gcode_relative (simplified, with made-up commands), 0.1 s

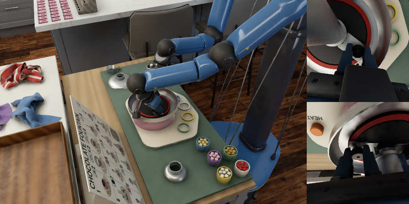R 557 -59 115, 44 14 -89, -31 95 0, 24. L 565 61 115, -41 -22 -89, -46 89 0, 24. Base. Camera 845 814 835, -25 -72 -64, -93 36 -3

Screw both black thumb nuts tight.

T1 G91 G1 X0.0 Y0.0 Z0.0 A0.0 B0.0 C0.0 S39.0
T2 G91 G1 X0.0 Y0.0 Z0.0 A0.0 B0.0 C0.0 S39.0
